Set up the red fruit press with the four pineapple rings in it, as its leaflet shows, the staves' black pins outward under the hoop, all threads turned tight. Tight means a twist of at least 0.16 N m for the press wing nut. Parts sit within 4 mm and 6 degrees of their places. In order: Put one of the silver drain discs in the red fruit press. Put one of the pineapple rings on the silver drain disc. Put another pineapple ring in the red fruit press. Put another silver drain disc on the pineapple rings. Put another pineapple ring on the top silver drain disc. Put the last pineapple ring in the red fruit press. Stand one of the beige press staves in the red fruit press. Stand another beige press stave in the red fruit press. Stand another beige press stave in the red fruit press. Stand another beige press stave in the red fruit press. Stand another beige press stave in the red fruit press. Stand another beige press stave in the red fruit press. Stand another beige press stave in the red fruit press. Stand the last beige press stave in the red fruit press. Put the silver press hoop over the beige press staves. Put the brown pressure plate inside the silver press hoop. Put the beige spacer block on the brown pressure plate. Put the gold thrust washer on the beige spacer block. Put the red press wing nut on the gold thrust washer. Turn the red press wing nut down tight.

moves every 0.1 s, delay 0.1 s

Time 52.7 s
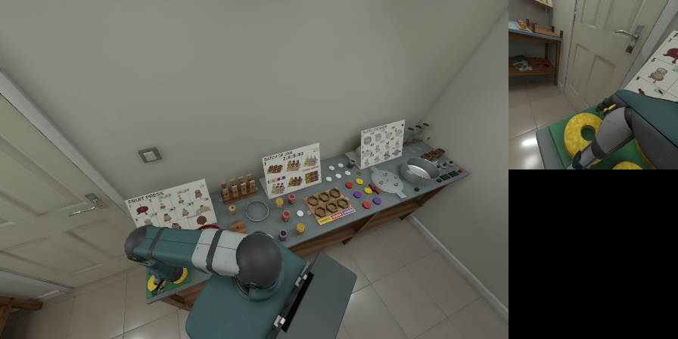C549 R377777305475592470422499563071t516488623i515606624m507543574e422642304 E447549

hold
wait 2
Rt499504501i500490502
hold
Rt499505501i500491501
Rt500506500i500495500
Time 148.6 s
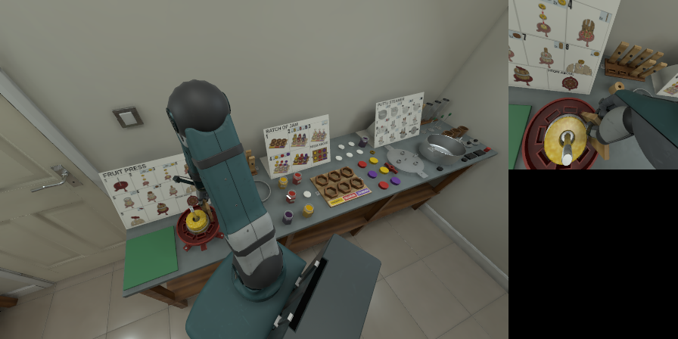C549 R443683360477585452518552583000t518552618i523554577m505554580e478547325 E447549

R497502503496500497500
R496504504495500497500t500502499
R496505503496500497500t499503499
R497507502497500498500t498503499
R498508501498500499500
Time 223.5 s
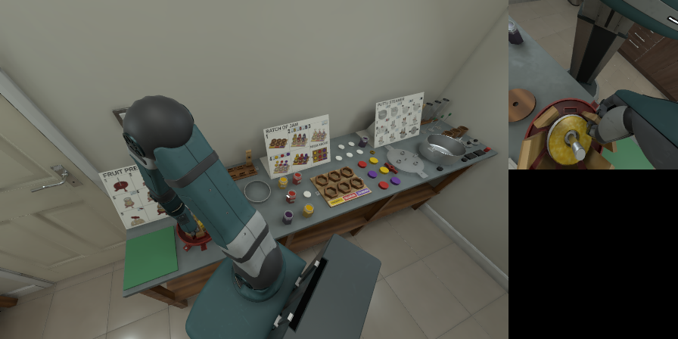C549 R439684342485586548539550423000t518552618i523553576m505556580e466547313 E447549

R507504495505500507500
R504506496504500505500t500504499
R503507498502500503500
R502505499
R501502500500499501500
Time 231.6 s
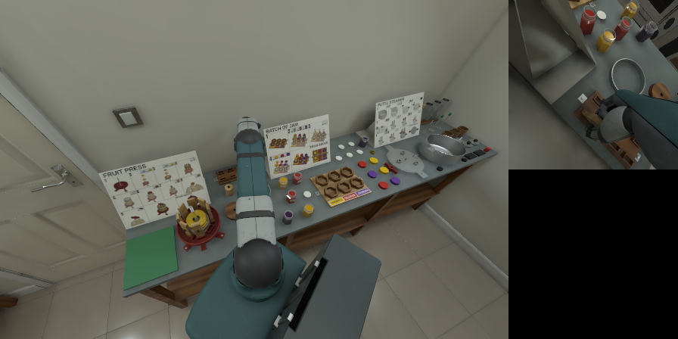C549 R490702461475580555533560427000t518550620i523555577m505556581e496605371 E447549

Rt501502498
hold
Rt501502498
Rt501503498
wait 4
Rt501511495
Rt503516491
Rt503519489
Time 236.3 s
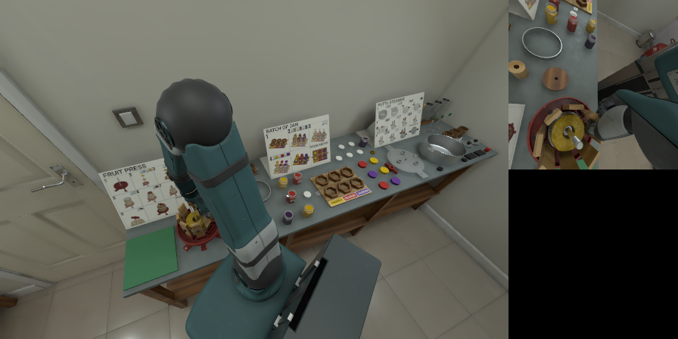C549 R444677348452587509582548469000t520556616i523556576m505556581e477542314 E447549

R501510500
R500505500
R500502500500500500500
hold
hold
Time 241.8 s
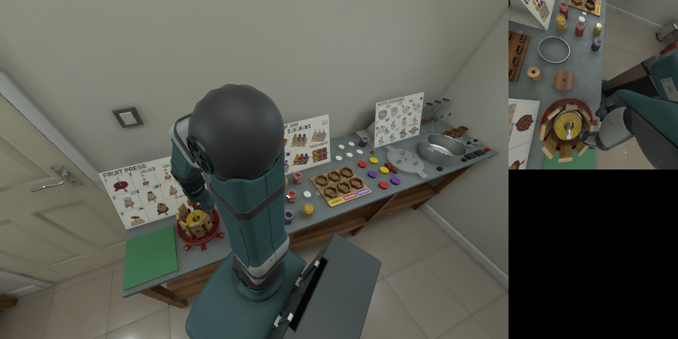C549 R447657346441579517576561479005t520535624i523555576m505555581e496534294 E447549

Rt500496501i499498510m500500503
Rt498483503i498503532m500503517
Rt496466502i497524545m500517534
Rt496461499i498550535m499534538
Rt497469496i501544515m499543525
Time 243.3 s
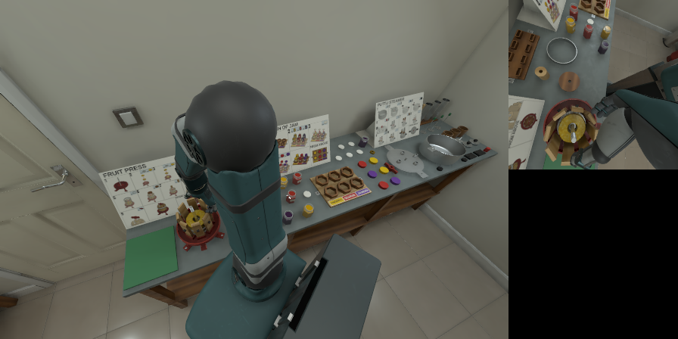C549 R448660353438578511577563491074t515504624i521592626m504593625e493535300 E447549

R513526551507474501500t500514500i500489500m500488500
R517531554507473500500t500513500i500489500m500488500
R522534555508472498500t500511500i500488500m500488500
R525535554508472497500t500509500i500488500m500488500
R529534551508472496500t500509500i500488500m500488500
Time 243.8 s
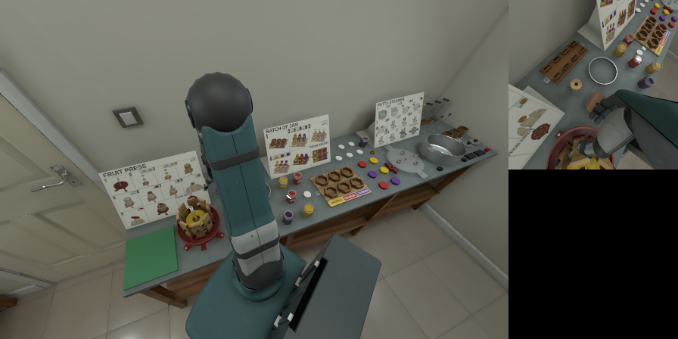C549 R456677380440579488571560538036t515522624i521574625m504573625e487545327 E447549

R531534549509472495500t500509500i500488500m500489500
R534533548509472494500t500506498i500495499m500498499
R537533546508473493500t500501500i500497500m500498500
R539532543508473492500t501506498i500494498m500497499
R541532541508472491500t502520494i500485496m500491498
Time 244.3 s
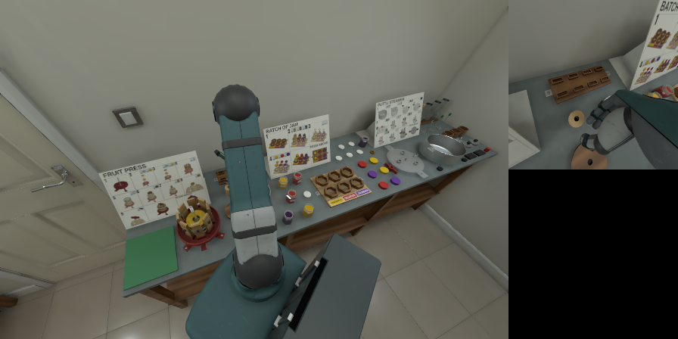C549 R474695404460587473546545576018t515531624i521563625m504564625e492562349 E447549

R543531539508472490500t500499500i500499500m500499500
R545531536507473489500t500508498i500495499m500497499
R543528531506476490500t499490503i500507502m500503501
R539525525505478490500
R530518518504484492500i500506502
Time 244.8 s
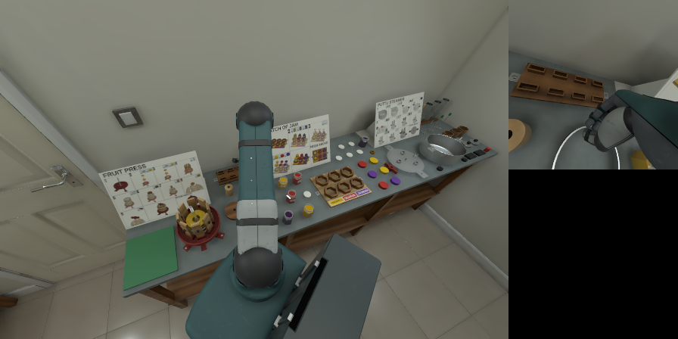C549 R497711422491595470511531594011t515534623i521560624m504562624e502578362 E447549

R520512511503490495500
R512506506502495497500t500499501
R506503502501497498500
hold
R501500500
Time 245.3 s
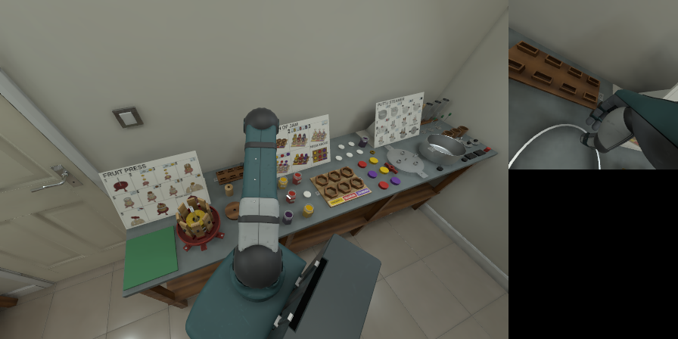C549 R503715426499596472503528596016t515531625i521562626m504562625e505582364 E447549

hold
hold
R500506500
R500513500
R500515500
R500514500
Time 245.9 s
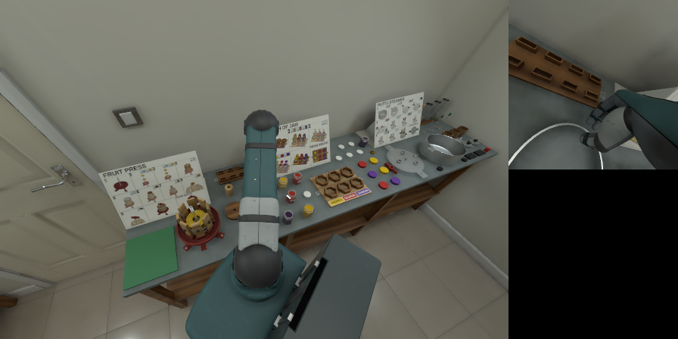C549 R503719426499596472503528596016t515531625i521562626m504563625e505586366 E447549

R500512500
R500510500
R500506500
hold
hold
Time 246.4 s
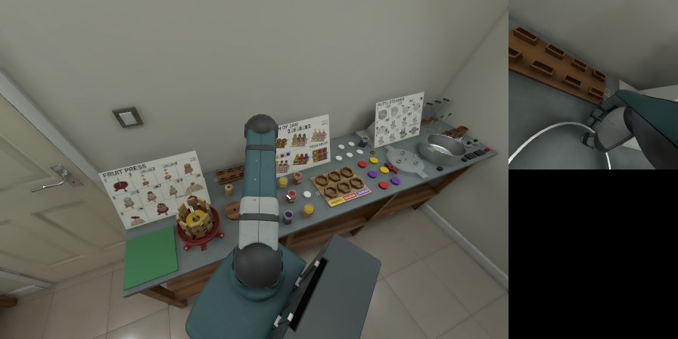C549 R503723426499596472503528596016t515531625i521562626m504563625e505589367 E447549

Rt500506500i500495500m500496501
hold
Rt500506500i500494500m500495500
Rt500505500i500494500m500494500
Rt500505500i500494500m500494500
Rt500505500i500495500m500495500
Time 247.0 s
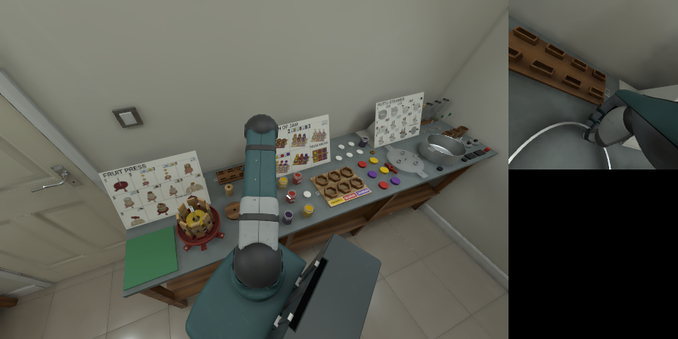C549 R503723426499596472503528596001t515539625i521554626m504555626e505589367 E447549

Rt500509497i500494497m500498498
Rt502524489i499484492m500493495
Rt505536480i498476487m501488493
Rt506539477i497474485m501487493
hold
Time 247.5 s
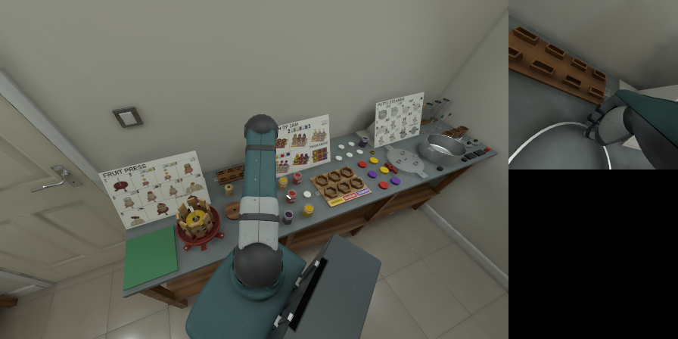C549 R503724426499596473503527596000t515541624i521553625m504554625e505589367 E447549

hold
R500491500
R500480499500500500500
R495468497500499500500
R487461493499498500500
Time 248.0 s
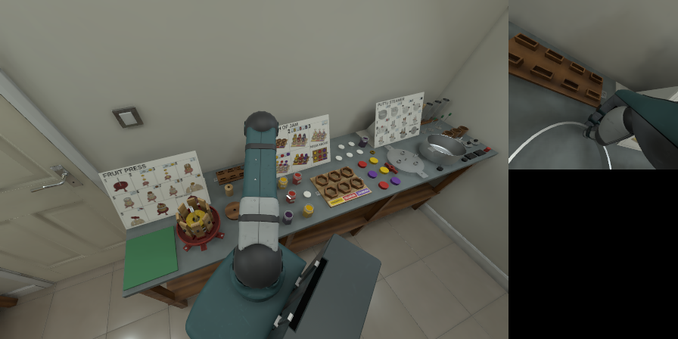C549 R502714425499596473502527596000t515541624i521553625m504554625e505583364 E447549

R473461486499495500500
R460467477499492500500
R455473471499490500500
R454478468499489500500
R458483469499490500500
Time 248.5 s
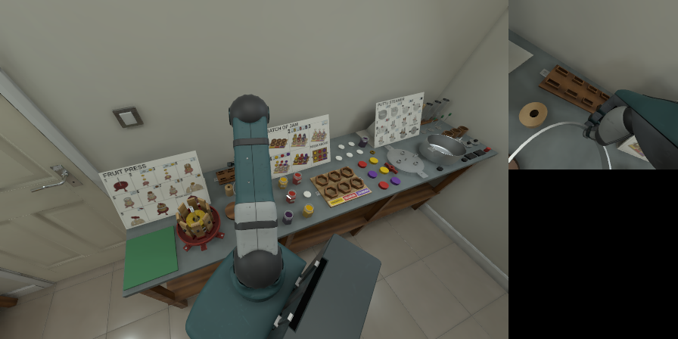C549 R481699411504597474486526595000t515541624i521553625m504554625e495566353 E447549

R464489472498492500500
R474493479498494500500
R484496486499496500500
R491498493
R495499497
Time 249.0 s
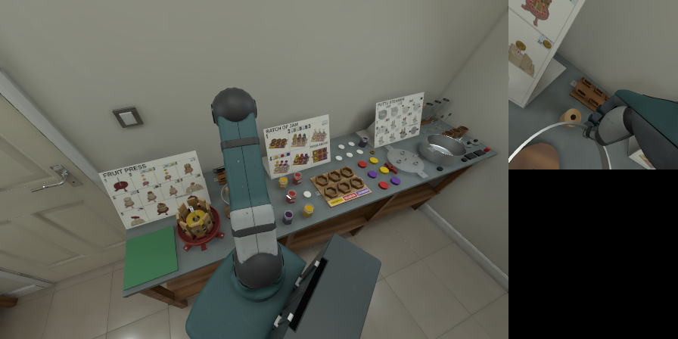C549 R472696403506596474479527594000t515541624i521553625m504554625e489561348 E447549

hold
hold
R500500499499500500500
hold
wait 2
R496491498499498500500
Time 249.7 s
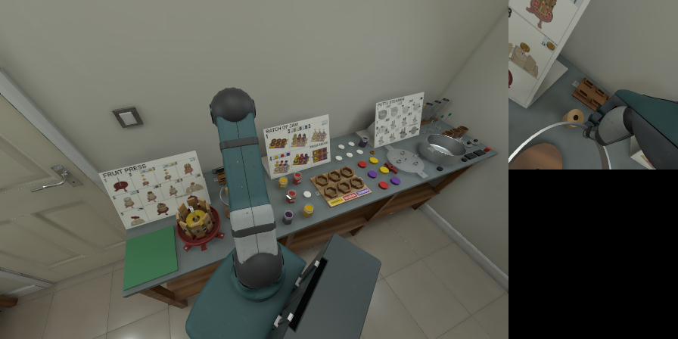C549 R472696402506596473479527594000t515541624i521553625m504554625e488561348 E447549

R491482496499497500500
R485471493500496500500
R480462491500495500500
R475455488499494500500
R471452484499492500500
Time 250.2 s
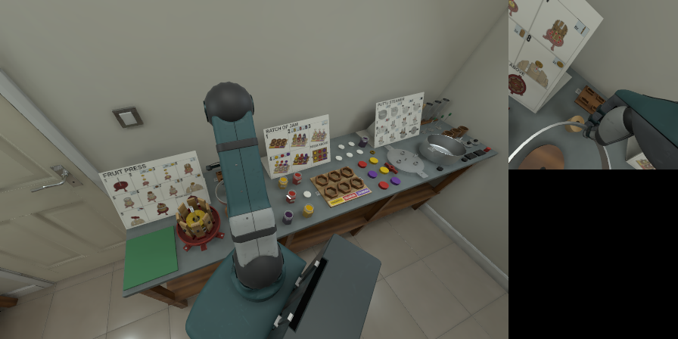C549 R464682399508596474472527592000t515541624i521553625m504554625e487551336 E447549

R465454479500491500500
R460461475500489500500
R456470470500488500500
R454478465500487501500
R453487460500486501500
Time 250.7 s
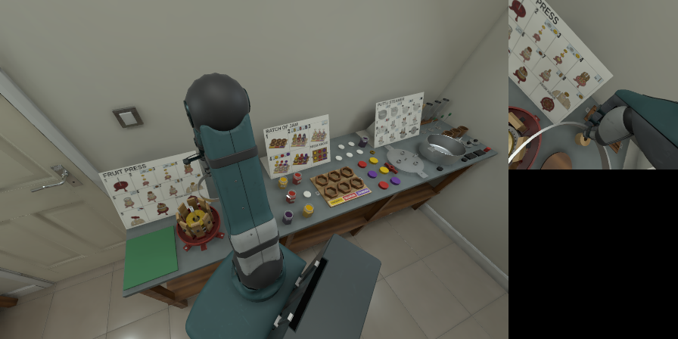C549 R445662386512597478454525585000t515541624i521553625m504554625e485542318 E447549

R455494458500485501500
R460499459500487501500
R467502464500489501500
R477502472499492500500
R485501481499495500500
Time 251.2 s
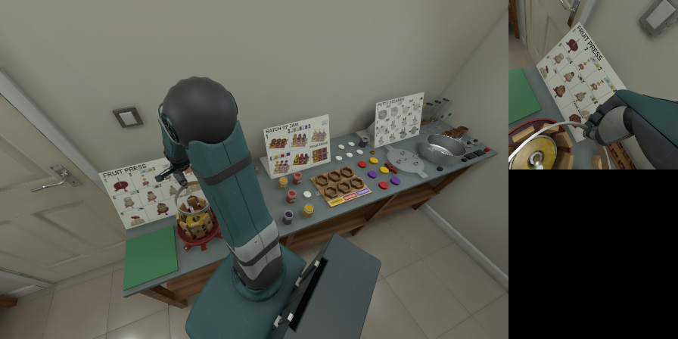C549 R426660367515597483435523573000t515541624i521553625m504554625e481540311 E447549

R491501490
R495500495499499500500
hold
hold
hold
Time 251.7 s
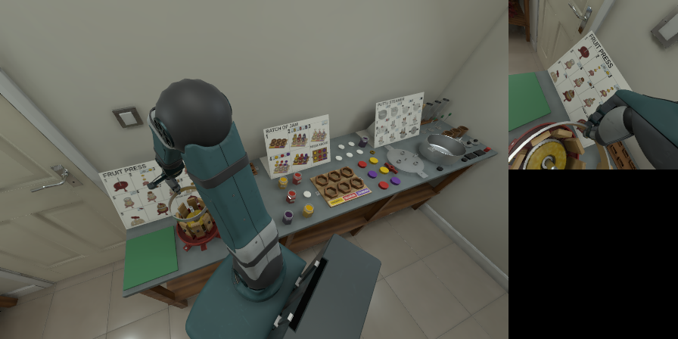C549 R423660363516597483433523570000t515541624i521553625m504554625e481540310 E447549

hold
R500507499
R501514499
R501518499
R501519499
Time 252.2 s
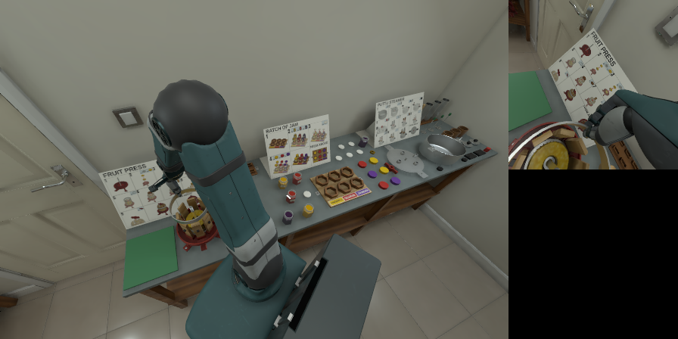C549 R423667363516597483433524570000t515541624i521553625m504554625e478542312 E447549

R501515499
R500511500
R500509501
R500508500
R500506500
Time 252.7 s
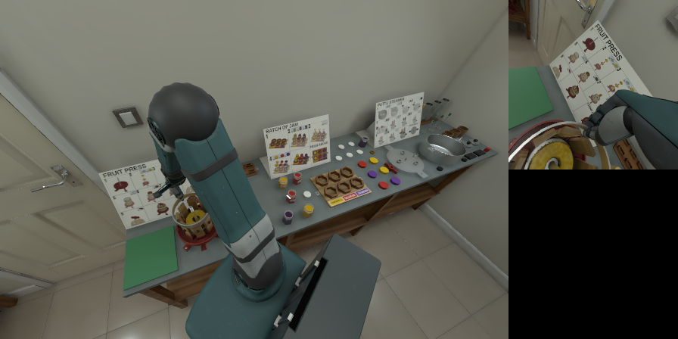C549 R423673363516597483433523570000t515541624i521553625m504554625e474544316 E447549

R500505500
R500505501
R500504501
R500502501
hold
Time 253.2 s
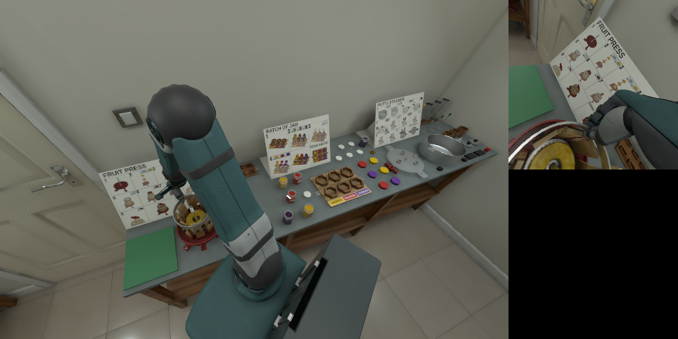C549 R423675363516597483433523570000t515541624i521553625m504554625e473545318 E447549

hold
R500500500500500500500t504530484i499480490m501491496
Rt501511496i500493497m500497499
Rt500499500i500501500m500501500
Rt500497500i500503500m500503500
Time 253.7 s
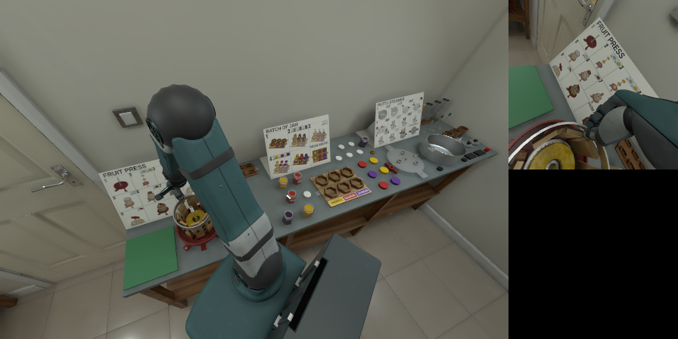C549 R423675363515597483433523570001t515538625i521554625m504554625e473545318 E447549

Rt500497500i500505500m500505500
R500500500t501496499i500505500m500506500
Rt500497500i500503500m500502500
Rt500499500i500501500
hold
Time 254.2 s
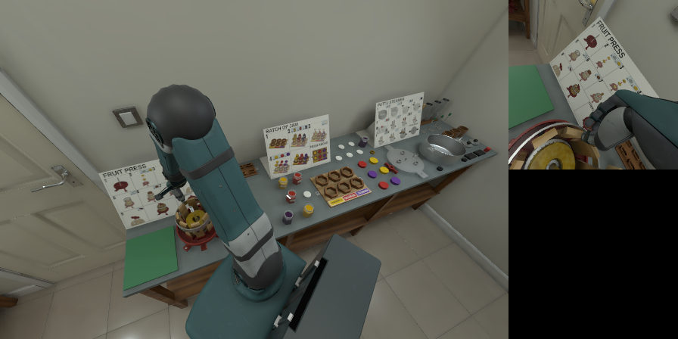C549 R423675363516597483433523570010t515534625i521559625m504559625e473545318 E447549

hold
R500492500t500494500i500506500m500506500
R500483499500498499500t500482500i500518500m500517500
R498476494499490494500m500517500
R494475488497480488500
R491482482494469482500
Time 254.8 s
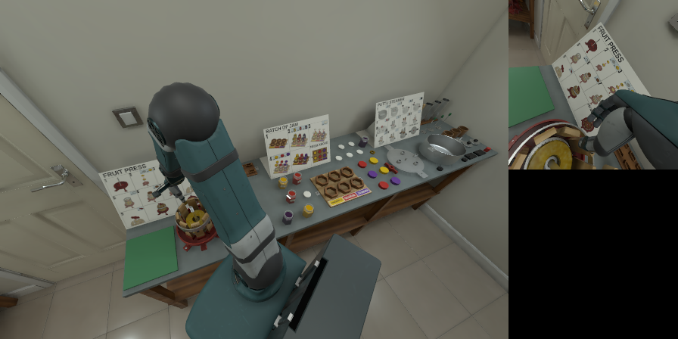C549 R422666360527595484425531559043t515518625i521576625m504576625e475543313 E447549

R489490478492462479500
R490497479491463481500
R492501482491468485500
R495507488494478490500
R497511494497489495500
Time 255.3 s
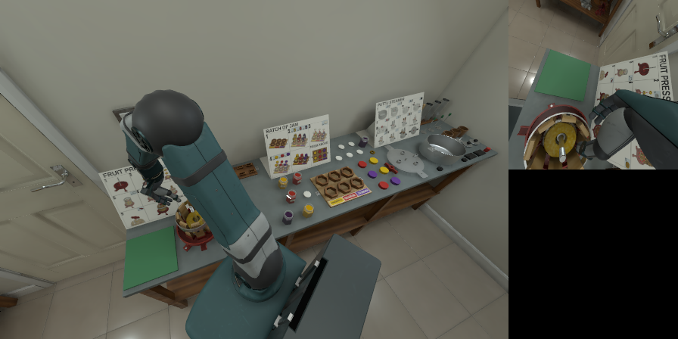C549 R420664352558582498419558507045t515517625i521577625m504577625e466547315 E447549

R499509498499496498500
hold
R500500500500500500500
hold
R500502500
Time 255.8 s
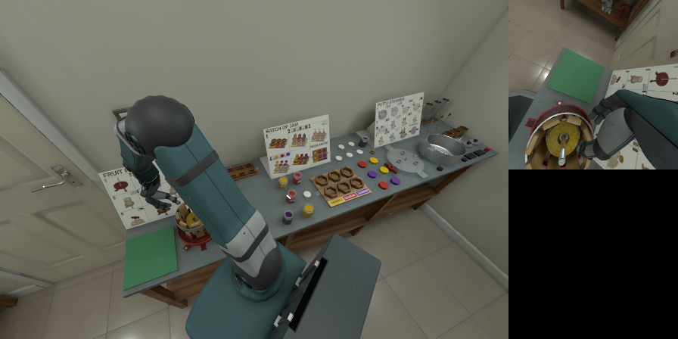C549 R419666351560580500420560501045t515517625i521577625m504577625e464548316 E447549

R500510500
R500519500
R500527500
R500531500
R500529500
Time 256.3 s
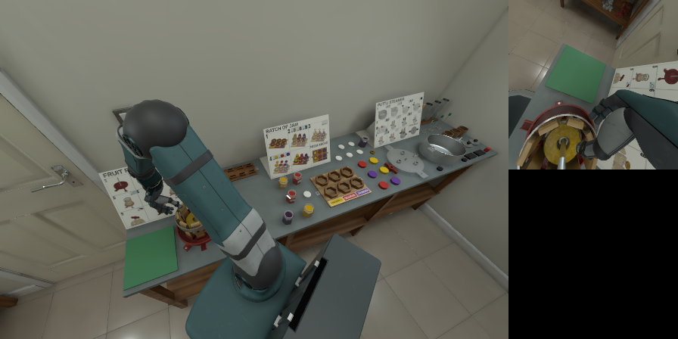C549 R419677351560580499420560501045t515517625i521577625m504577625e459553319 E447549

R500523500
R500516500
R501511499
R504506500
R507502500500501500500
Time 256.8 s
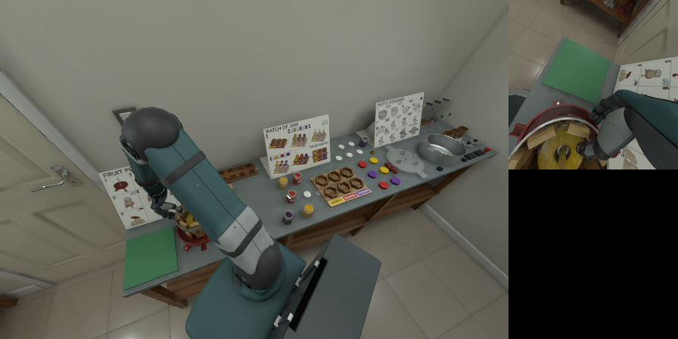C549 R420686351560580500420560501045t515517625i521577625m504577625e456557322 E447549

R507499500
R505498499500501500500
R503497499
R501496500
R500496500
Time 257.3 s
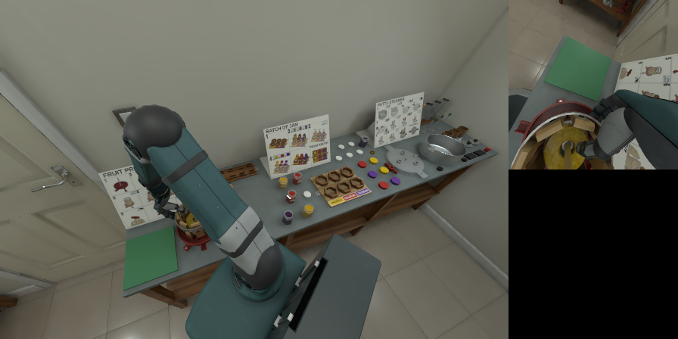C549 R422685351560580499420560502045t515517625i521577625m504577625e457556322 E447549

hold
hold
hold
Rm501500501
Ri501500500
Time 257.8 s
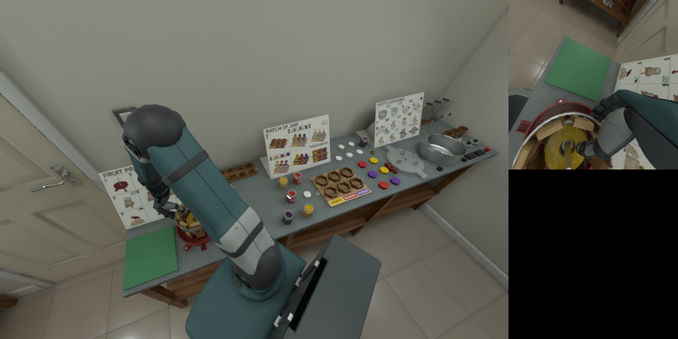C549 R422684350560580499420560502046t515517625i521577625m504578625e457555321 E447549

hold
hold
R501500500m500500499
R502500500
R502500500i499500500
hold
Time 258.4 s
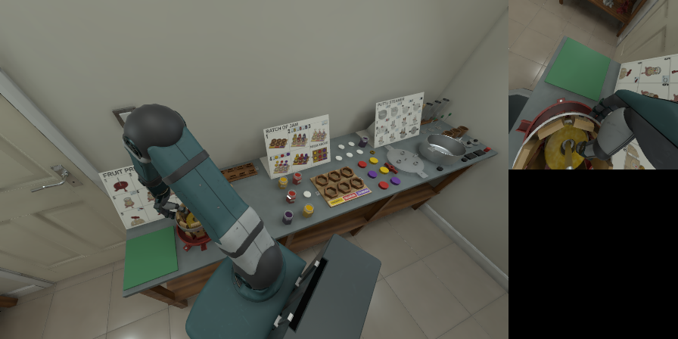C549 R423684350560580499420560502046t515517625i521577625m505578625e458555321 E447549

hold
hold
hold
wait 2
R497502500
R494503500
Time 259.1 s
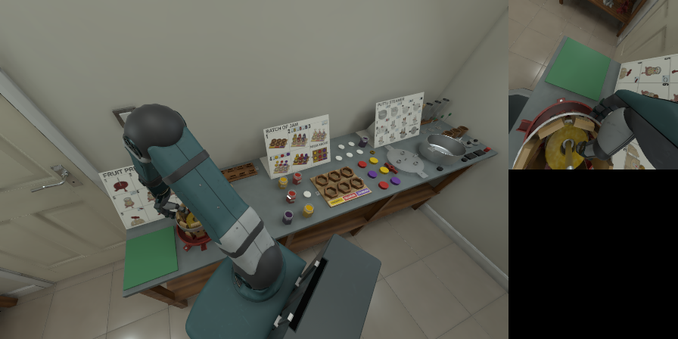C549 R422685351560580499420560502046t515517625i521578625m505578625e457556322 E447549

R492501500500499500500
R492497500
R495491500500499500500
R499483501
R501473501
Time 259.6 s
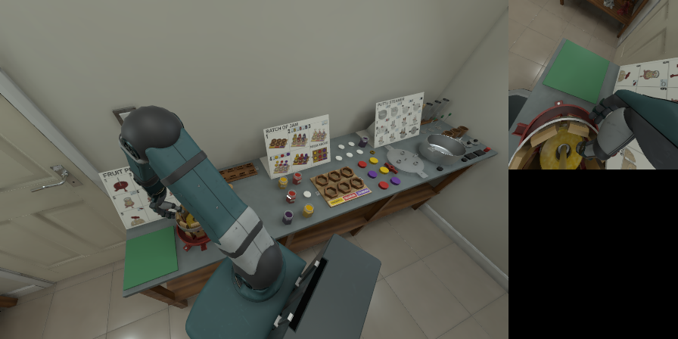C549 R419681351560580500420560501046t515517625i521578625m505578625e458555320 E447549

R503467500
R503471499
R502479500
R501488500
R500494500
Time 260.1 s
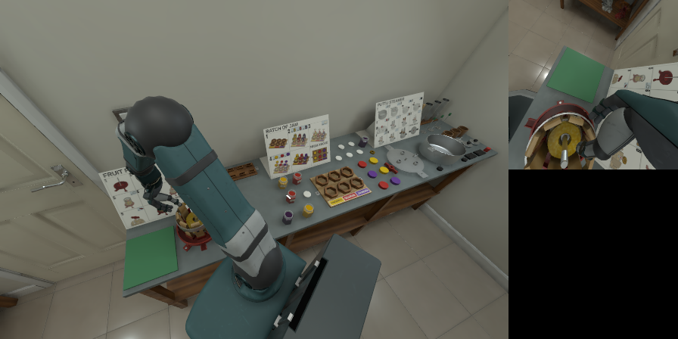C549 R420668351560580500420560501046t515517625i521578625m505578625e464549316 E447549

hold
hold
hold
R501492500
R500485500
R499487501
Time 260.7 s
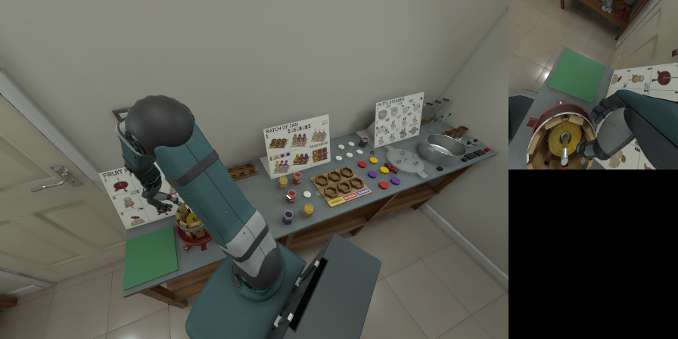C549 R420664350560580499420560501046t515517625i521578625m505578625e466547314 E447549

R497496501
R497506501
R499511501
R500508500
R501503500
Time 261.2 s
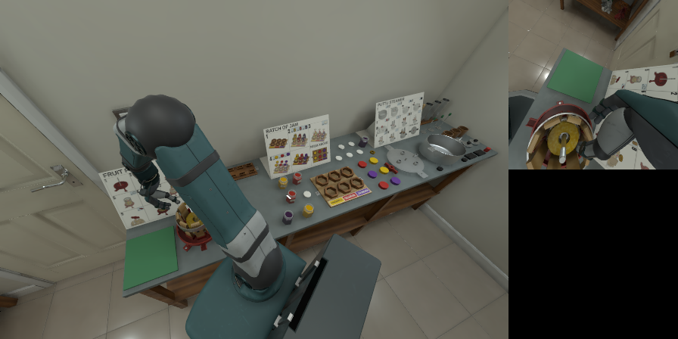C549 R420666351560580499420560501046t515517625i521578625m505578625e465548315 E447549

hold
R500500500
R500502500
R500510500
R500519500
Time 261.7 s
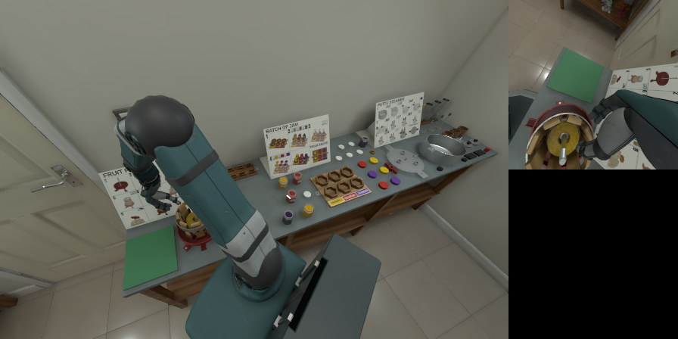C549 R420667351560580499420560501046t515517625i521578625m505578625e464549316 E447549

R499527500
R499531500
R500528500
R500523500
R500516500
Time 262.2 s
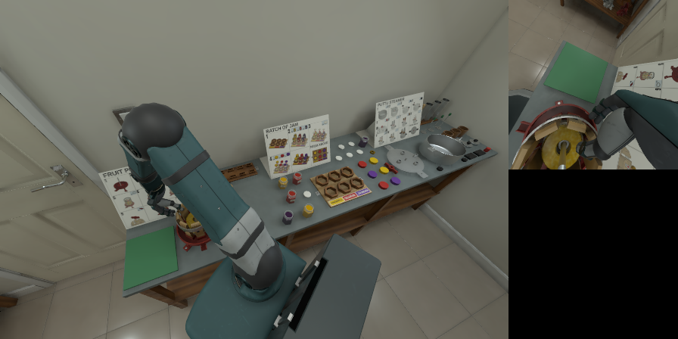C549 R420682351560580499420560501046t515517625i521578625m505578625e457556321 E447549

R501511500
R504506500500501500500
R507503500500502500500
R507499500
R505497499
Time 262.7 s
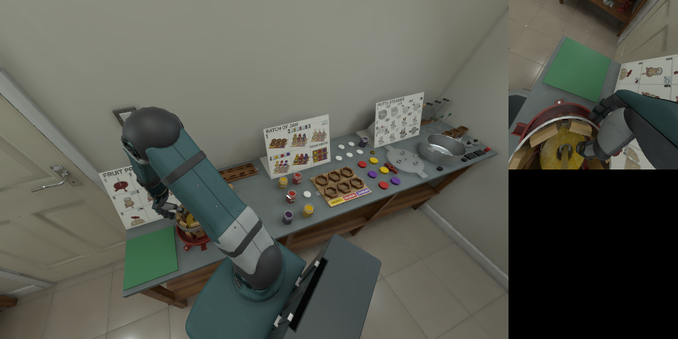C549 R421686351560580498420560502046t515517625i521578625m505578625e456557322 E447549

R502496499
R500496500
R500497500
hold
hold
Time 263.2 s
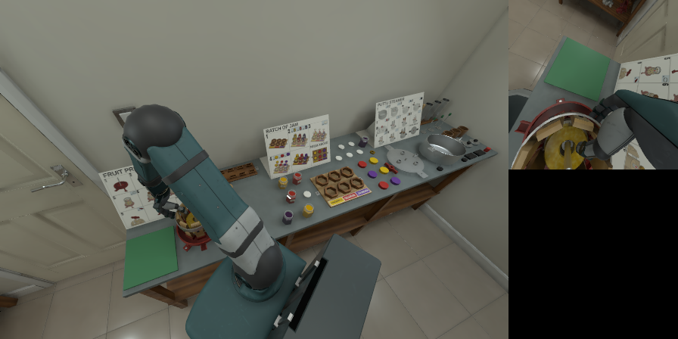C549 R422684351560580498420560502046t515517625i521578625m505578625e457556322 E447549

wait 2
R497502500
R495503500500499500500
R493501500
R494496500500499500500
R496489500
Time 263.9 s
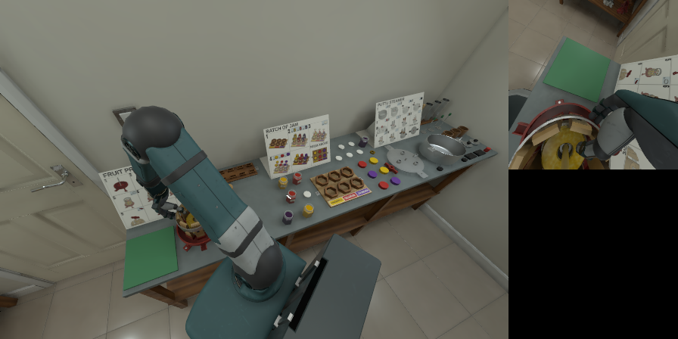C549 R420685350560580499420560501046t515517625i521578625m505578625e456556321 E447549

R499482501
R501473501
R503468500
R503472500
R502480500
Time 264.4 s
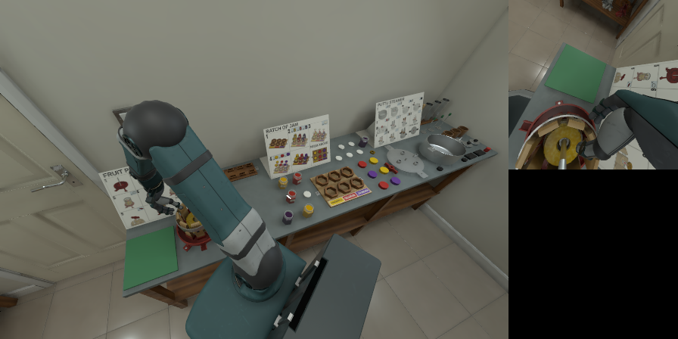C549 R420672351560580499420560501046t515517625i521578625m505578625e463550317 E447549

R501489500
R500495500500501500500
R500498500
hold
hold
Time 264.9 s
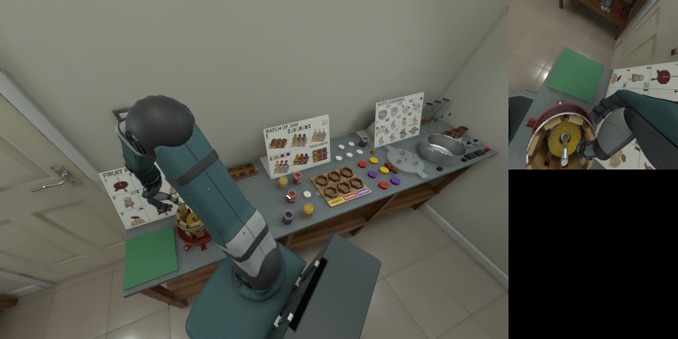C549 R420668351560580499420560502046t515517625i521578625m505578625e464548316 E447549

hold
R500493500t500488500i500512500m500512500
R500484500t500476500i500523500m500524500
R501473500502503502500t500478500i500522500m500522501
R501466500504507505500t500486499m500513500
R502464500505510507500
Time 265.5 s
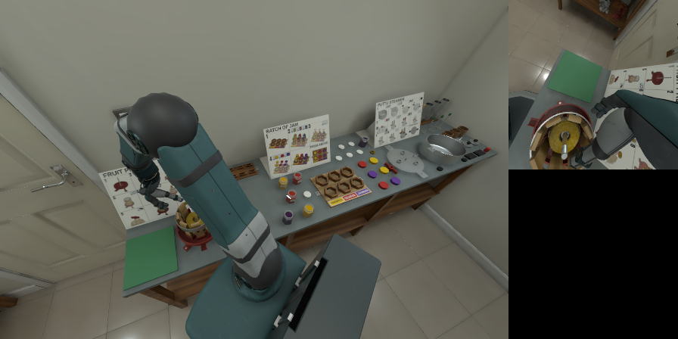C549 R420657351557582498418557507094t515493625i521602625m504601626e471544311 E447549

R502466500505512508500
R501474500504510507500
R501483500503506505500
R500491501501503502500
hold
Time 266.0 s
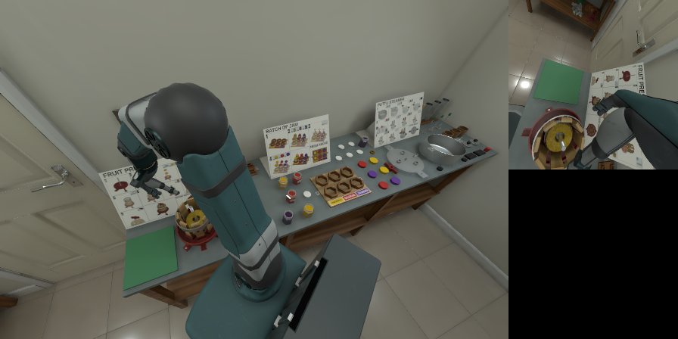C549 R420645351547588496415547523096t515491624i521602625m504602626e481538304 E447549

R500500501500500500500
hold
hold
R500500500
B498500504
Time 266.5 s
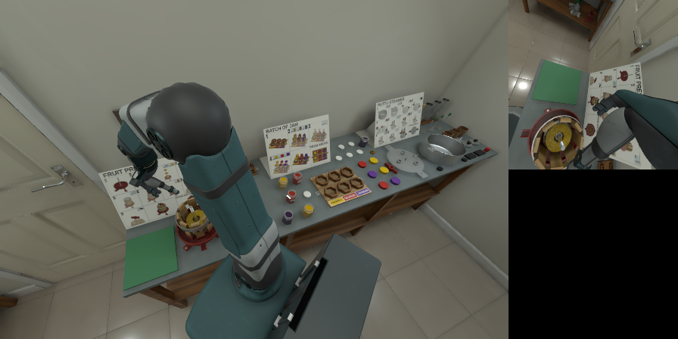C549 R420645351547588496415547523096t515491624i521602625m504602626e481538304 E447549

B494500511
B490500520
B486500527
R500500499 B482499535
B478499543
